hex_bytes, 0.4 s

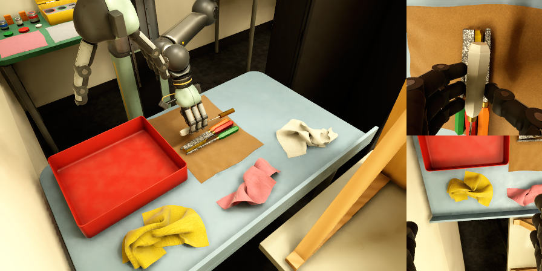R -149 276 419, 0 100 0, 80 0 60, 126, tips 0 -75 145, 23 74 147, 0 74 147, -23 74 147. L -42 637 687, 19 95 -25, -54 31 78, 18, tips 0 19 145, 23 -16 146, 0 -17 146, -23 -17 146. Base. Camera 714, -1 70 71, 100 2 0

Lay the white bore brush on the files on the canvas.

80080080080080080000080080080080080080080080080080080080083783E89C800800800F8B800800800800800800800800800800800800800800800
